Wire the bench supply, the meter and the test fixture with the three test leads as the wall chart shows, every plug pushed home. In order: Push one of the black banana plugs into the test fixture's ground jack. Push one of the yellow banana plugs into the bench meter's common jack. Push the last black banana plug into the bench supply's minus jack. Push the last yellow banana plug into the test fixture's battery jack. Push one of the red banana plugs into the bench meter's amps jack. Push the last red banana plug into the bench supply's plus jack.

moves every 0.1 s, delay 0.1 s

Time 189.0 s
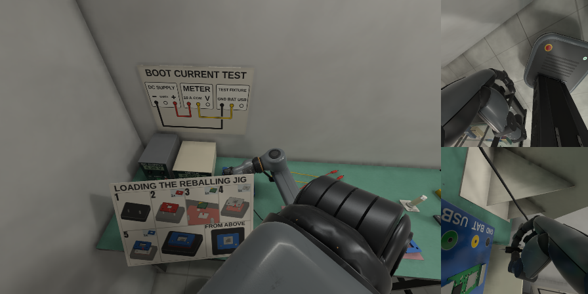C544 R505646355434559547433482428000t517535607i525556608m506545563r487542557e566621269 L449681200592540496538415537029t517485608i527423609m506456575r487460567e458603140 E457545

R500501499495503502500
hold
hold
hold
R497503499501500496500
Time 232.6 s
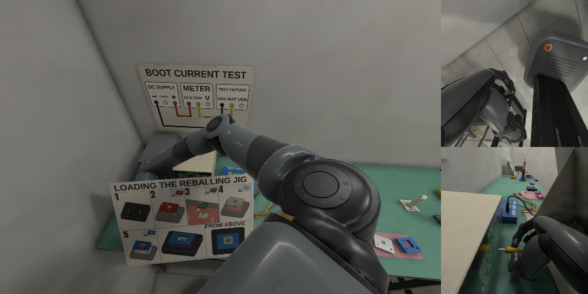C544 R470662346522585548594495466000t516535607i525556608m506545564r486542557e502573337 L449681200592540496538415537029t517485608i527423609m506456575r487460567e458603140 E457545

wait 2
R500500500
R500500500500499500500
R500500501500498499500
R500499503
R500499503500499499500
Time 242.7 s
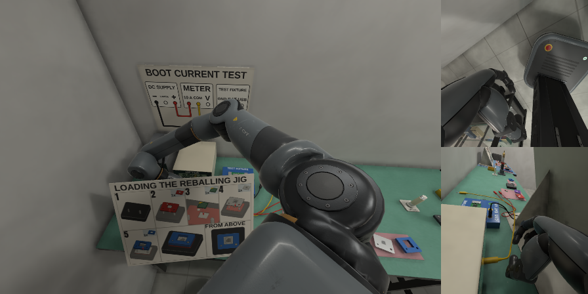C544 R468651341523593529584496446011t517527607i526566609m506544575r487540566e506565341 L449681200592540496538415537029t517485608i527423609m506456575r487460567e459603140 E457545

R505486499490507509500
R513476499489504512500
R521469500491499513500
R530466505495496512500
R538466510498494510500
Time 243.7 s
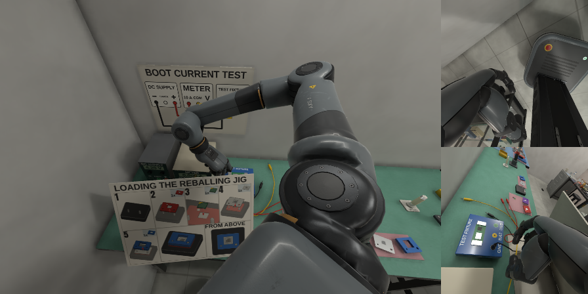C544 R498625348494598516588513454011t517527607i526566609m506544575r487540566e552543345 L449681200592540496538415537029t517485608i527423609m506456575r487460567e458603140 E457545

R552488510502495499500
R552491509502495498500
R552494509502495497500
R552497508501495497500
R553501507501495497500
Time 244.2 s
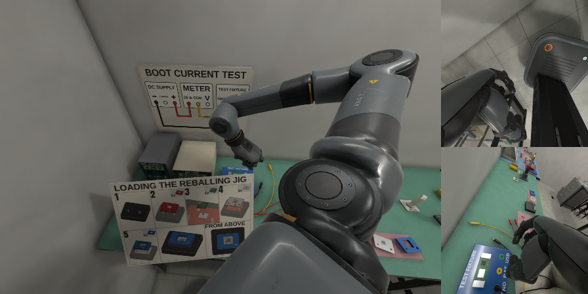C544 R526620354493598519592513464011t517527607i526566609m506544575r487540566e576533331 L449681200592540496538415537029t517485608i527423609m506456575r487460567e458603140 E457545

R552507506501494497500
R550514506500494496500
R545524507499494496500
R539532508498494496500
R527535508498496497500
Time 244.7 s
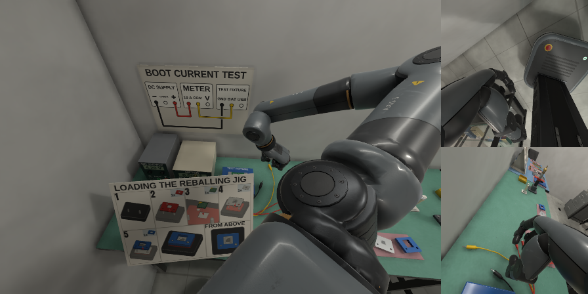C544 R553629358497598519596508475011t517527607i526566609m506544575r487540566e587528318 L449681200592540496538415537029t517485608i527423609m506456575r487460567e458603141 E457545

R517534506499497499500
R508521503
hold
hold
hold
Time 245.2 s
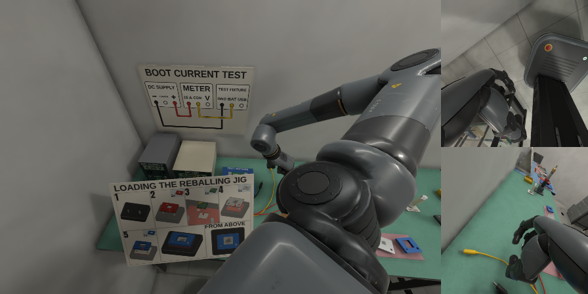C544 R560640360498599517597506478011t517527607i526566609m506544575r487540566e586531321 L449681200592540496538415537029t517485608i527423609m506456575r487460567e458602140 E457545

R494501500502503502500t500497500i500503500
R488504501503506504500t500492501i501508500
R483506500505509507500t500486504i501513503
R479506499506511509500t500485509i501516510
R478507499507512509500t500485513i501514515
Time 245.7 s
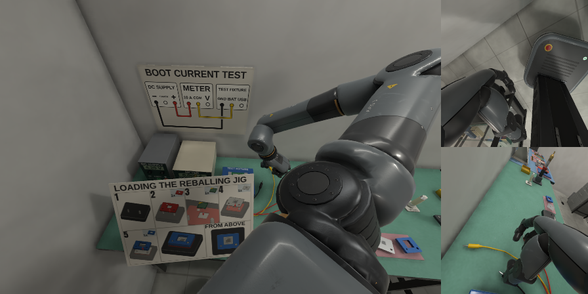C544 R554642360492597523594515469028t517516610i527576611m506544575r487540566e585531322 L449681200592540496538415537029t517485608i527423609m506456575r487460567e458603140 E457545

R477507499507512510500t500484511i501513511
R477507499506512510500
R477507499506512510500t500494502i501506501
R478507500507512509500
R478508500507511509500t500499500
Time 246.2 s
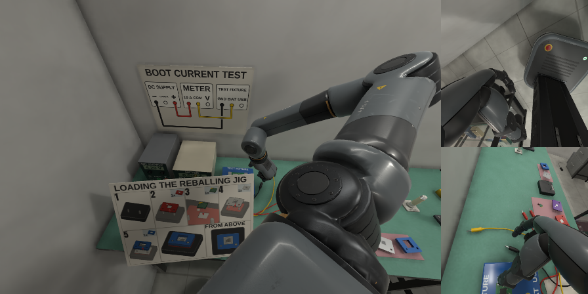C544 R541645360483591538580536451055t517498624i528595625m506544575r487540566e583533325 L449681200592540496538415537029t517485608i527423609m506456575r487460567e458603140 E457545

R481509499505510508500
R485511499504507506500
R492515501502504503500
R497517501501501501500e490506510
R499514501
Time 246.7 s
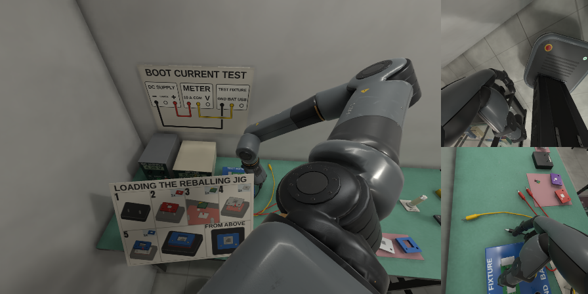C544 R533652360480586548568547444056t517497623i528596625m506544575r487540566e579537330 L449681200592540496538415537029t517485608i527423609m506456575r487460567e458602140 E457545

R498511501
R500511499
R501509499
R503505498
R506502496
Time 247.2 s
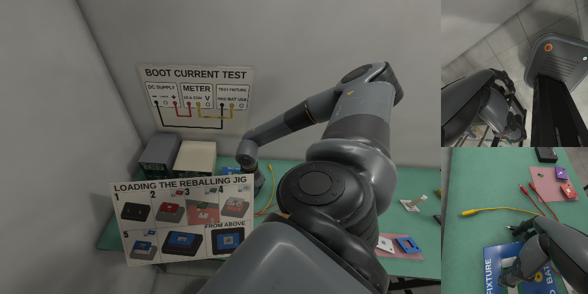C544 R533658360479585548568548445056t517497623i528595625m506544575r487540566e576540333 L449681200592540496538415537029t517485608i527423609m506456575r487460567e458603140 E457545

R508501494
R509501493
R508500494i500503500
R507500495i500505499
R503497498
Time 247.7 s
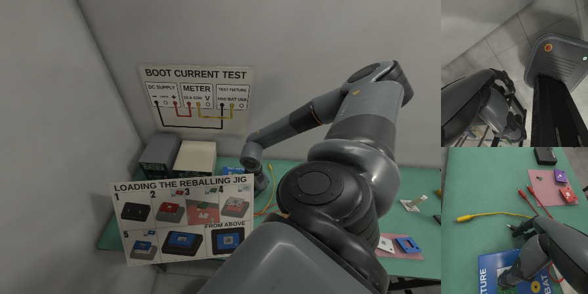C544 R537658358479585548568548445055t517497623i528594625m506544575r487540566e578539331 L449681200592540496538415537029t517485608i527423609m506456575r487460567e458603140 E457545

R500492500
R499486501i500501500
R500483500i500499500
R500489500
R500496500
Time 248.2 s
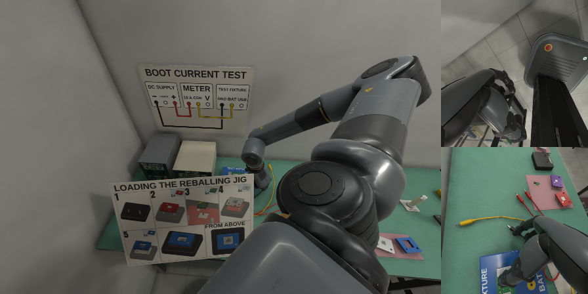C544 R537652357479585548568548445057t517497623i528596625m506544575r487540566e581536328 L449681200592540496538415537029t517485608i527423609m506456575r487460567e458603140 E457545

hold
hold
R502500501497502498500t500504500i500495500
R504500501493504496500t500507498i499490495
R506500500491505494500t500511492i499486488
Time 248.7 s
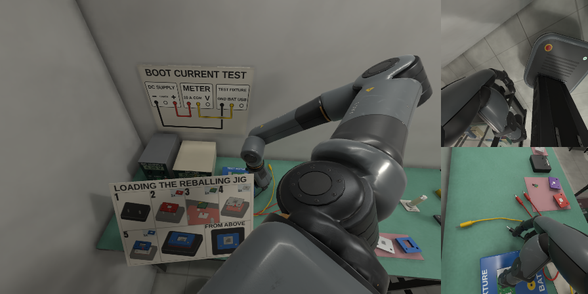C544 R538652358482587546568544442052t517500623i528593624m506544575r487540566e581536328 L449681200592540496538415537029t517485608i527423609m506456575r487460567e458603140 E457545

R508500497489505492500t500513485i499487486
R510500493488505492500t500511487i499490490
R511501491488505492500t500510492i499490496
R512502489488505491500t500510497i499491499
R511504490488504492500t500506499i499495500
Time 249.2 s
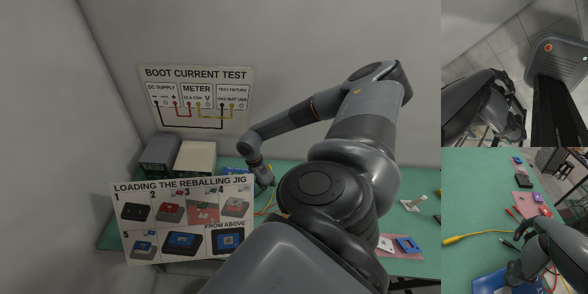C544 R543652354499596527567521428023t517518608i526572609m506544575r487540566e578538331 L449681200592540496538415537029t517485608i527423609m506456575r487460567e458603140 E457545

R510508493490504494500i499495500
R508510495493503495500i500497500
R504507497496501497500t500501500
Rt500503500
R500500499t500501500i500499500
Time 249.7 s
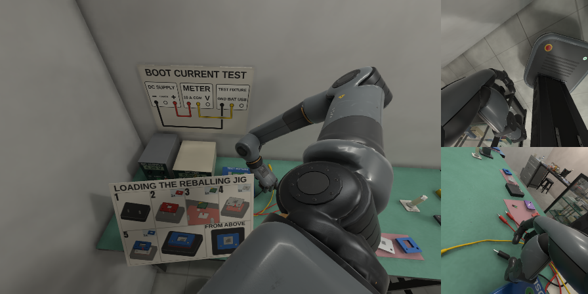C544 R548656350509599513564504424015t517524608i526566609m506544575r487540566e574543335 L449681200592540496538415537029t517485608i527423609m506456575r487460567e458603140 E457545

Rt500502499i500497498m500500499
R500500500500501500500t500502500i500500499m500499500
R500502501500505500500i500501500
R501505500501510500500m500500501
R501507500501514501500
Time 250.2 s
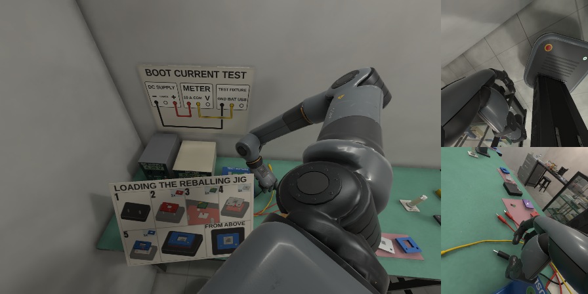C544 R548657350510599513560504420011t517527608i526565608m506543575r487540566e574543335 L449681200592540496538415537029t517485608i527423609m506456575r487460567e458603140 E457545

R502507500500515501500
R502509500500513500500
R501512500500510500500
R500513500500506501500
R500512500
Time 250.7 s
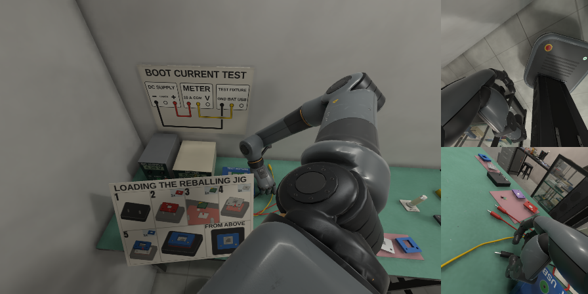C544 R549662350512599511540505408011t517527608i526565609m506544575r487540566e573546336 L449681200592540496539415537029t517485608i527423609m506456575r487460567e458603140 E457545

R500511499
R500510499
R500508500
R500506500e495503503
R500503500e497501502
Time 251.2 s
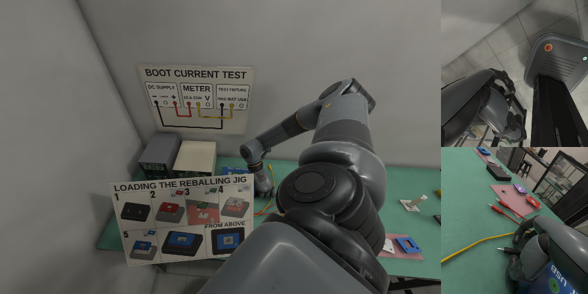C544 R549667350511599510539505408011t517527608i526565608m506544575r487540566e571550337 L449681200592540496538415537029t517485608i527423609m506456575r487460567e458603140 E457545

Re498500501
hold
Ri500501501
Rt500503500i500498501
R500503500t500505500i500496501
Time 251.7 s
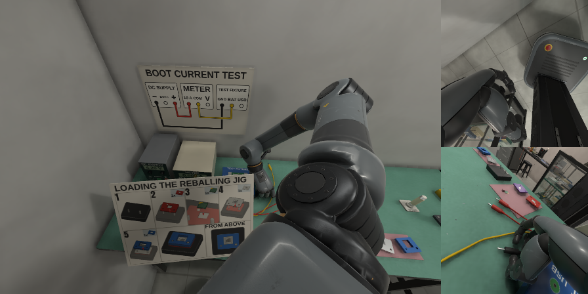C544 R549668350511599510539505408011t517527607i526565608m506544575r487540566e570550338 L449681200592540496538415537029t517485608i527423609m506456575r487460567e458603141 E457545

R500504500
Ri500496501
Ri500496501
R499503503
R499502503t500502500i500496500
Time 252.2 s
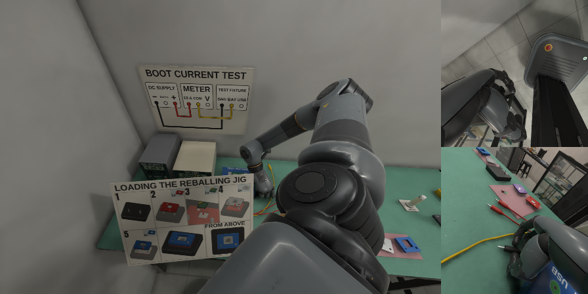C544 R549668350512599510539505408005t518532607i525561608m506544575r487540566e570550338 L449682200592540496538415537029t517485608i527423609m506456575r487460567e458603141 E457545

R499502503501500500500t500503500i500496500
Ri500496500
R500502501t500498500i500501500
Rt500500499i500499499m500500499
Rt501503498i500496498m500500497r500500498
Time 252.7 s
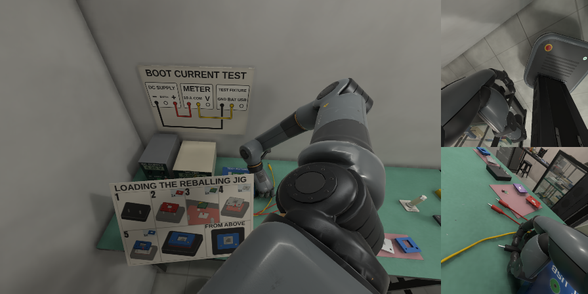C544 R549668350512599511539505408002t518533607i525558608m506544575r487540566e570550338 L449681200592540496538415537029t517485608i527423609m506456575r487460567e458603141 E457545

R500499501t501506498i500495498r500500497
R500496501m500500497r500500497
R500493500i499495499m500500497r500500497
R500489499m500500497r500500497
R500484499t501505498m500500497r500500497
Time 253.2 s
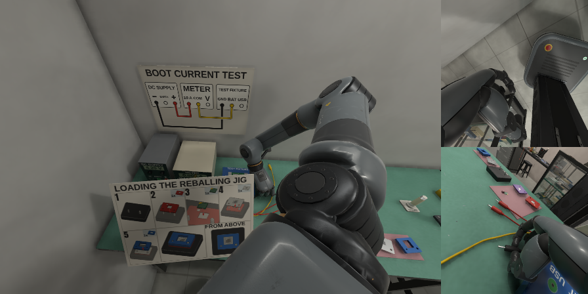C544 R549666350512599511539506408000t518535607i525557608m506544570r487540562e571549337 L449681200592540496538415537029t517485608i527423609m506456575r487460567e458603140 E457545

R500482500t501506498i500494497m500500497r500500497
R500488500m500500497r500501497
hold
Rm500500497
Rt501504499i500496498r500501499
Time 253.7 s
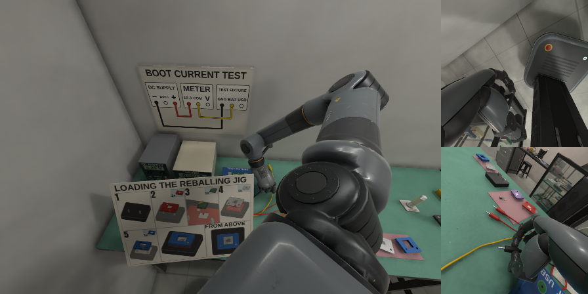C544 R549660350511599511539506408000t517535607i525556608m506544566r487541558e573545335 L449681200592540496538415537029t517485608i527423609m506456575r487460567e458603140 E457545

R499498500t501502500i500497499r500502499
R493486499499499502500m500500501r500501500
R487473498499497504500t501503499r500500501
R483462497498496505500m500500502r500499502
R482454496498495506500t501504498m500500501r500500501
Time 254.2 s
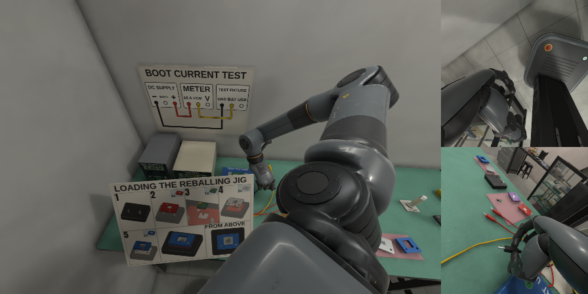C544 R545652349507599510542506409000t517534608i525557609m506544565r487542558e575542334 L449681200592540496538415537029t517485608i527423609m506456575r487460567e458603140 E457545

R482451496497494506500t501505498i500496498m500500499
R481451497496493506500t501506498i500495497r500501499
R476455498496494506500m500501498r500501498
R468460499496496507500t502506497i500494496
R461468499497496507500
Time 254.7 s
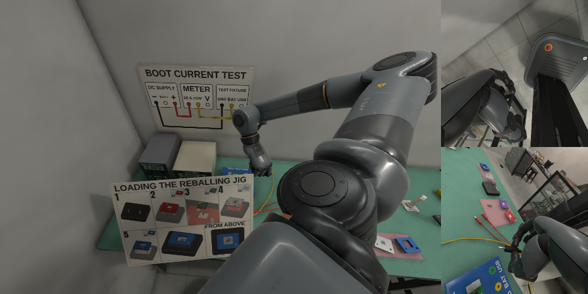C544 R532626347494600505551507414000t517535607i525556609m506545564r486543557e581533327 L449681200592540496538415537029t517485608i527423609m506456575r487460567e458603141 E457545

R455475498497496506500t502507497i500493497
R451484497498496505500t502506498i500494498
R448492497498496505500t502505499i500495498
R447499497498496505500t502504499i500496498e469507523
R447503497499496504500e464508523
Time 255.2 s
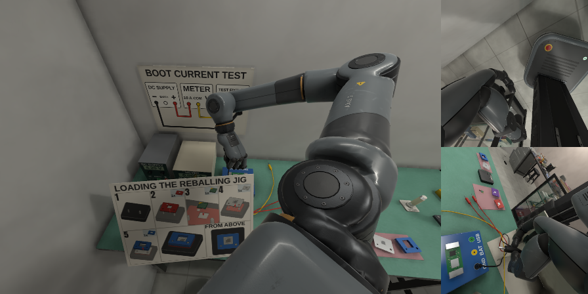C544 R506616345484599499556509418000t517535608i525556609m506545564r486543557e573536334 L449681200592540496539415537029t517485608i527423609m506456575r487460567e458603140 E457545

R448507497500497503500t501504498i500497498m500499501r500499501
R449512496500498503500i500496498
R449515496500498503500t501505498i499495497
R450517495501497502500t502506498m500501499r500501500
R451520494502497502500t502506497i500494496r500501499
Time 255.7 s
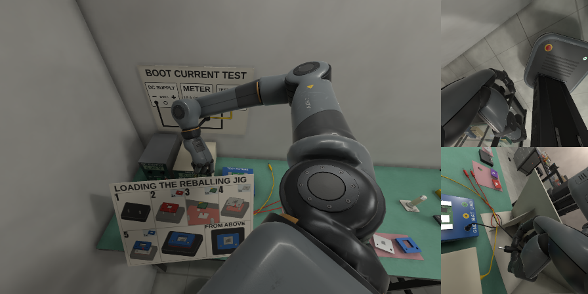C544 R477622343479598497561510421000t517535608i525556609m506544565r487542557e551543345 L449681200592540496539416537029t517485608i527423609m506456575r487460567e458603140 E457545

R451521493503497502500t502507497i499493496
R453522491504498501500
R453523491505498501500e454514498
R454525491506497501500e454512494
R455527492507498501500
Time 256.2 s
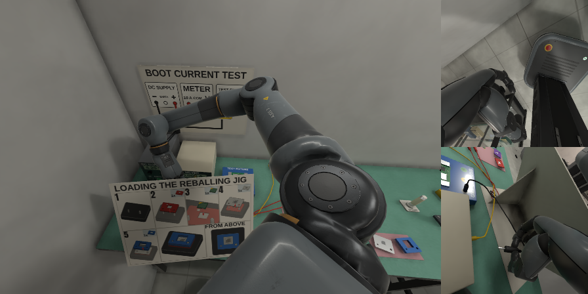C544 R451634338478598502564516425000t517535607i525556609m506545564r486543557e525552347 L449681200592540496539415537029t517485608i527423609m506456575r487460567e458603140 E457545

R456530495508499501500
R458531499509499501500
R462531503512499501500
R466530506515498501500
R476525505517496500500
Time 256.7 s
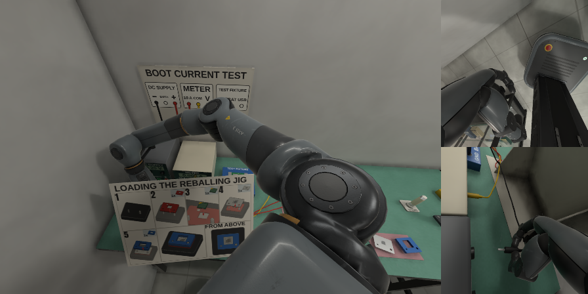C544 R428651337478596517566528431000t516535607i525556609m506545564r486543557e499562339 L449681200592540496539416537029t517485608i527423609m506456575r487460567e458603140 E457545

R485522504518494498500
R491517504518493497500
R493513504517493496500
R493510504517493497500
R493507504516493497500
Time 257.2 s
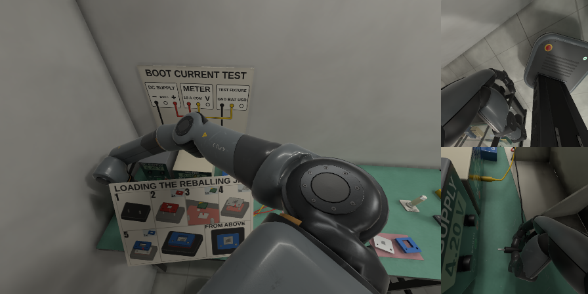C544 R421661340479587544575543451000t516535607i525556609m506545564r486543557e485566327 L449681200592540496539415537029t517485608i527423609m506456575r487460567e458603140 E457545

R493503505514493498500
R494501505511494499500
Rt503505498i500494497
R499500501502499500500t503503499i500496498
Ri500497498m500499501r500499501
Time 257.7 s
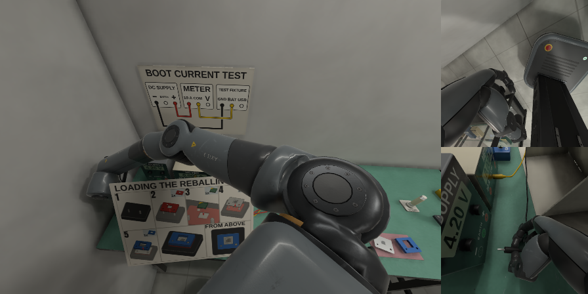C544 R418662343476578558580549467000t517535607i525556609m506545564r486543557e479566321 L449681200592540496538415537029t517485608i527423609m506456575r487460567e458603140 E457545

Rt502503499m500499502r500499502
hold
R500501502499499500500m500500502
R501503506497497501500
R501504511496496501500
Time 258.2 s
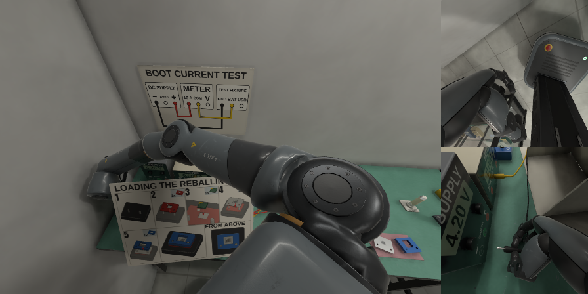C544 R418662343475578557581549468000t517535608i525557609m506544566r487542558e479566321 L449681200592540496538415537029t517485608i527423609m506456575r487460567e458603141 E457545

R501505514496495501500
R500504512497496501500
R500502509
R500501505
hold
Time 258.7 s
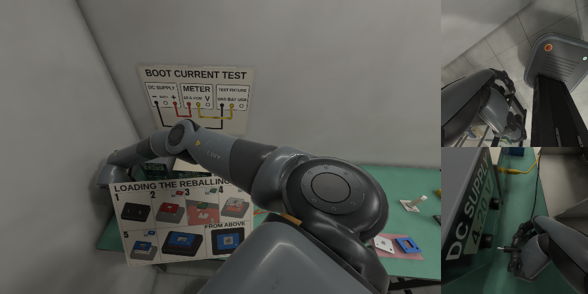C544 R418664349470581551582549470000t517535608i525557609m506544567r487542558e481568323 L449681200592540496538415537029t517485608i527423609m506456575r487460567e458603140 E457545

R500500500
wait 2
R500500502500499500500
R499500504500498500500
R500500504
R500500503
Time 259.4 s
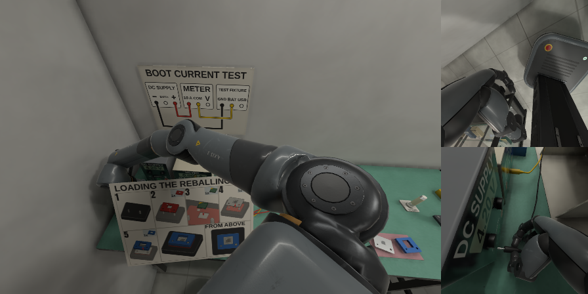C544 R418664350469580551582549472000t517535608i525557609m506544567r487542558e481568323 L449681200592540496538415537029t517485608i527423609m506456575r487460567e458603140 E457545

R500499502
R500498501r500500501
R500496502t502504498i500495498m500500499
R500495502500501500500t502505498m500500498r500500499
R500495502501504500500t502506497i499494497
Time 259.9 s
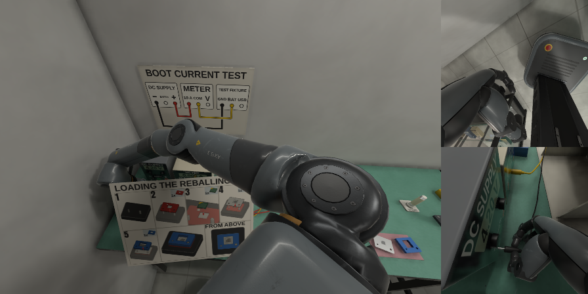C544 R418664350469581551582549472000t517535608i525557609m506544566r487542559e481568324 L449681200592540496538415537029t517485608i527423609m506456575r487460567e458603141 E457545

R500494502502508501500m500500498r500501498
R500493502503510502500t502507497i499493496
R500494503503509502500
R500496502502505501500r500500499
Rt502507497
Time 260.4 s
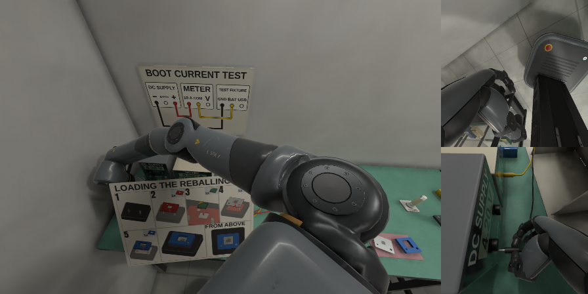C544 R418661351475578557577552463000t516535607i525556608m506544564r486543557e481567323 L449681200592540496538415537029t517485608i527423609m506456575r487460567e458603140 E457545

R500499502500501500500
hold
hold
R500501501
R500502502
